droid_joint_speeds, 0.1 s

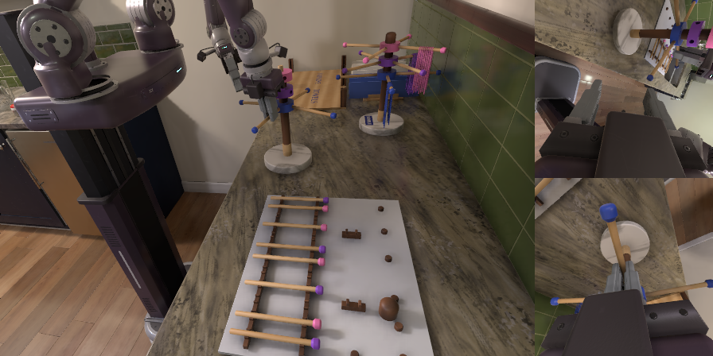R joints -24 35 18 109 45 13 94, 406 7 189, 9 21 -97, -92 39 0, 8. L joints 63 28 40 116 59 48 -107, 257 266 203, 37 -67 -64, 12 -65 75, 66. Torso joints 937. Base. Camera 537 -739 508, -18 80 -57, 98 14 -11

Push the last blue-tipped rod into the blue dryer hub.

[0.00, 0.03, -0.06, 0.02, -0.08, 0.02, 0.08, 1.00, 0.00, 0.00, 0.00, 0.00, 0.00, 0.00, 0.00, 0.30, 0.000, 0.000, 0.000, 0.00]
